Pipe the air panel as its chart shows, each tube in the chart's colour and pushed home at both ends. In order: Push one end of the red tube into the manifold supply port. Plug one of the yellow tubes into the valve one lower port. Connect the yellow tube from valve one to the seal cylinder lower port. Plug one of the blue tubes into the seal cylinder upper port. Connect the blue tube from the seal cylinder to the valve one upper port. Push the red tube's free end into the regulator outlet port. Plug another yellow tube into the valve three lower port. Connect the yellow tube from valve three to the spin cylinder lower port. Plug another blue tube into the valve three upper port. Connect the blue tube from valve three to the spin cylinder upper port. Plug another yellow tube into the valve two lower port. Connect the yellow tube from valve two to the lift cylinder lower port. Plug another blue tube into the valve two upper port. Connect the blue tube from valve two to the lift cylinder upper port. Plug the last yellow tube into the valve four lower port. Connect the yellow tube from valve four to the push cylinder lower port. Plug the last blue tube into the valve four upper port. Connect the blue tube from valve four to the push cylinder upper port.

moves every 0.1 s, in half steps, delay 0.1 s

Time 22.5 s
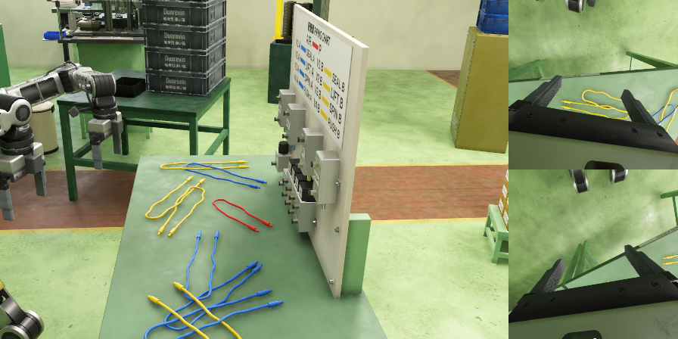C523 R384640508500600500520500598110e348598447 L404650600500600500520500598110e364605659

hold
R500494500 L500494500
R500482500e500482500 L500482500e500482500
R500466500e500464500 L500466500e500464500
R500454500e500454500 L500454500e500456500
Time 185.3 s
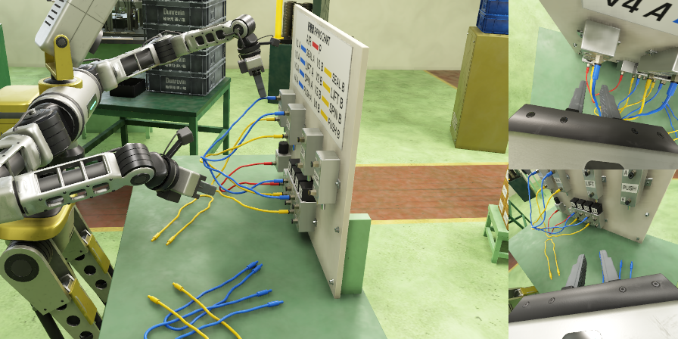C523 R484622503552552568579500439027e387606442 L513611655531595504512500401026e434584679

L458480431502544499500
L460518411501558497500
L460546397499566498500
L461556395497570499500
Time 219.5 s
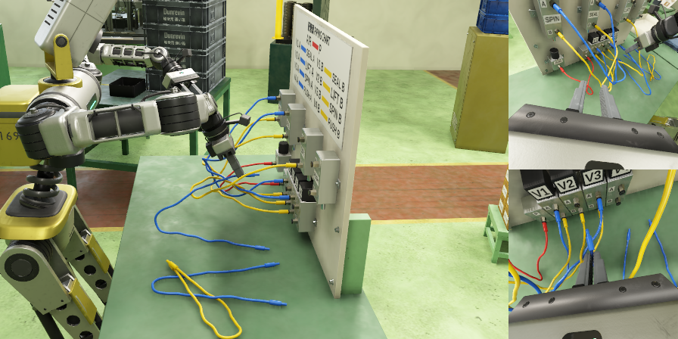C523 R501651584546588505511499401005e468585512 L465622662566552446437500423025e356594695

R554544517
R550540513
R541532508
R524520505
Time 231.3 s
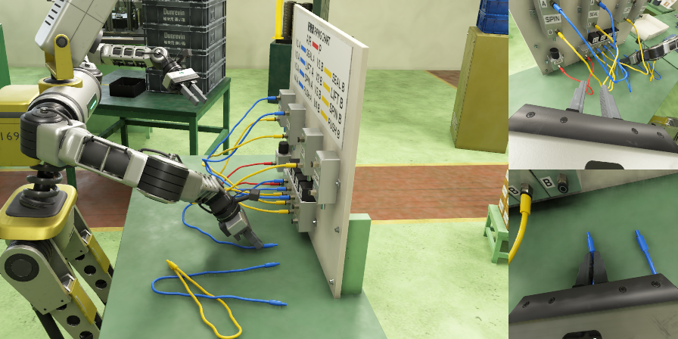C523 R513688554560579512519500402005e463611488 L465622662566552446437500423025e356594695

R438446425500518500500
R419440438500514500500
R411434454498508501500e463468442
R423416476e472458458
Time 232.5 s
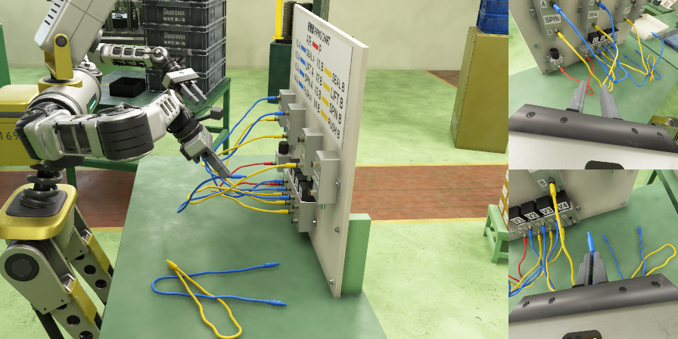C523 R493631544561579504507500400005e451582470 L465622662566552446437500423025e356593695

R556444536
R558458535
R560466535e519482542
R560474535
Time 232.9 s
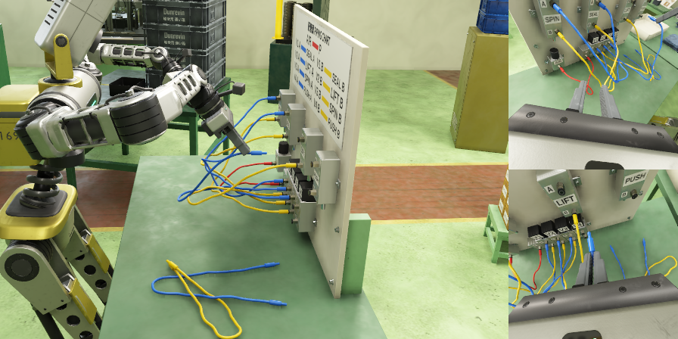C523 R505620552561579504507500400005e455577478 L465622662566552446437500423025e356593695

R557480534
R553486531
R546488525
R527492516
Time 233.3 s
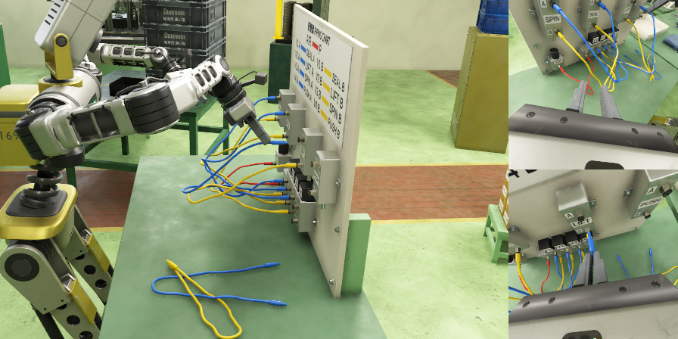C523 R517615559561579504507500400005e459575488 L465622662566552446437500423025e356593695

hold
hold
hold
hold
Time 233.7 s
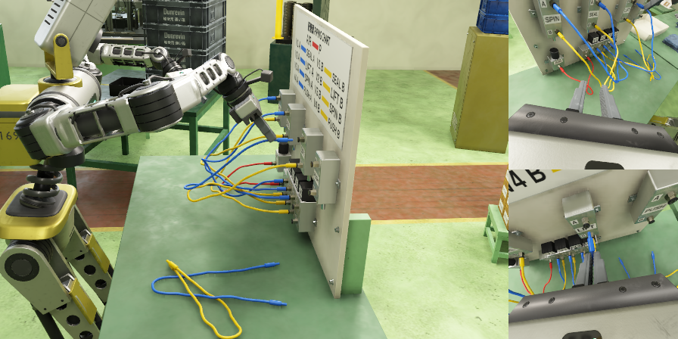C523 R520615560561579504507500400005e461575490 L465622662566552446437500423025e356593695

hold
hold
R509498500500494500500
R518498501501490502500
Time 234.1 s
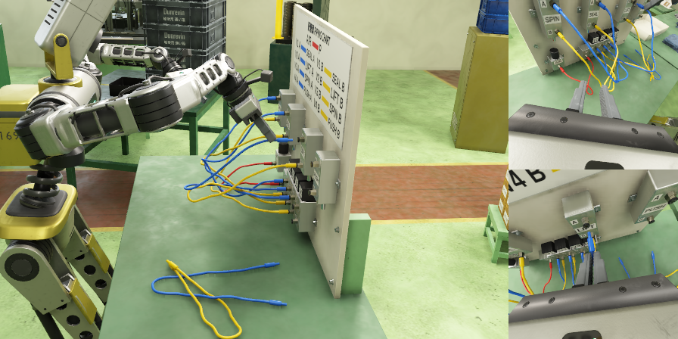C523 R520615560561579505508500400005e460575490 L465622662566552446437500423025e356593695

R518498501
R515500500500498500500
R516500502
R516498502499500498500
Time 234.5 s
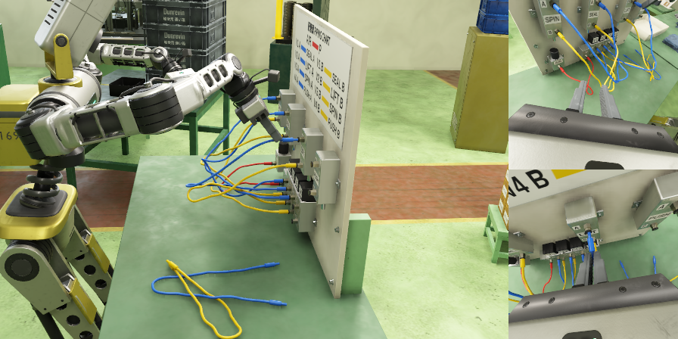C523 R523615560560579507512500401005e461576490 L465622662566552446437500423025e356593695

R512498501
hold
hold
hold
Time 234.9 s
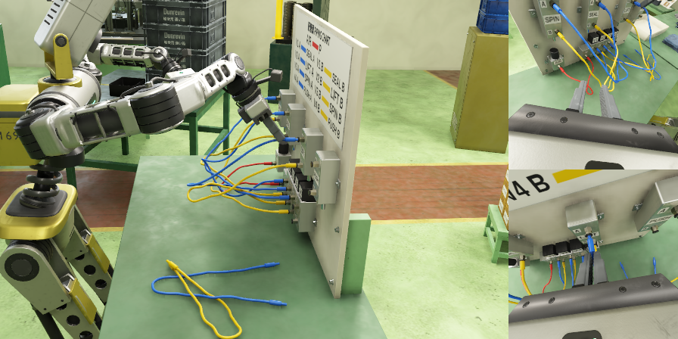C523 R525614561560579507512500401005e461576491 L465622662566552446437500423025e356593695

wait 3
R515498500501500497500
R524498500500500496500
R532498499501502493500
R540498497500502491500
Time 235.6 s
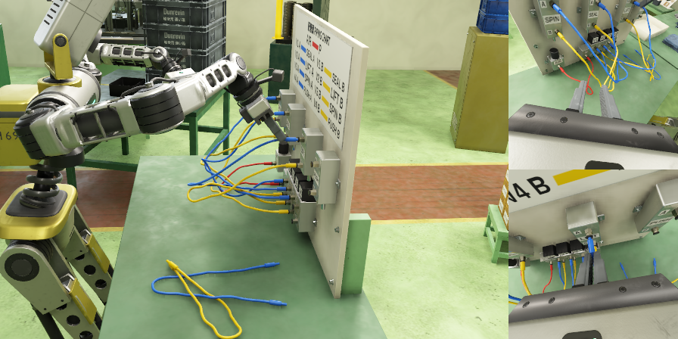C523 R526614561561579507512500401005e462576492 L465622662566551446437500423025e356593695

R540500497500502491500
R536498497
R536498497
hold
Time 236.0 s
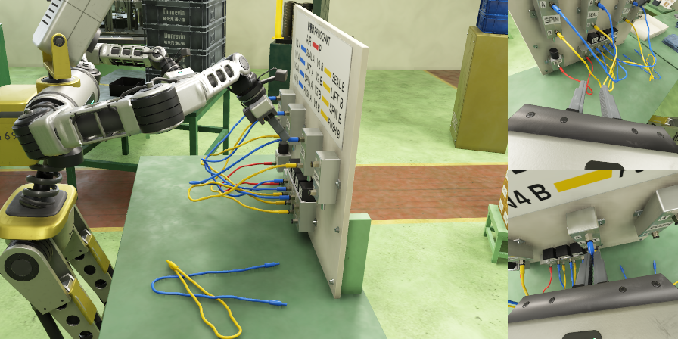C523 R528614561561579507512499401005e462577493 L464622662567551446437500423025e356593695

hold
R532500499
R517500499502502495500
R502502499501502497500
R494504501502500499500
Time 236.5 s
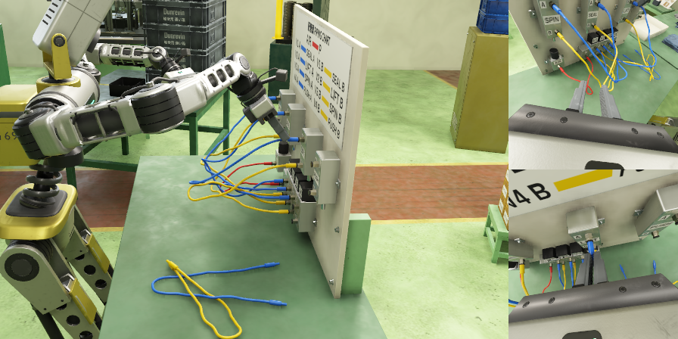C523 R527614561560579507512499401005e462577493 L464622662567551446437500423025e356593695

R489502500500500500500e495492494
R491502500
hold
R498500501
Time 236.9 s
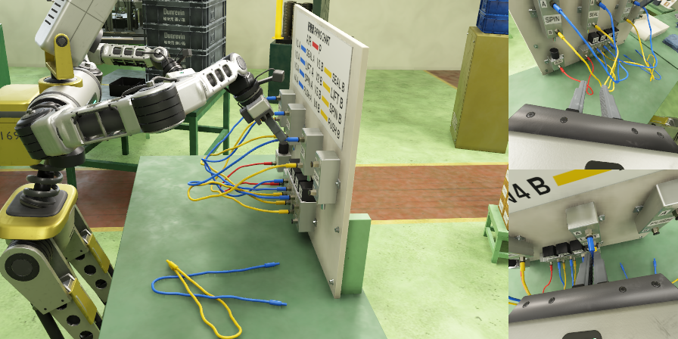C523 R526614561561579507512500401005e461576492 L465622662566552446437500423025e356593696

R503500501
hold
hold
hold
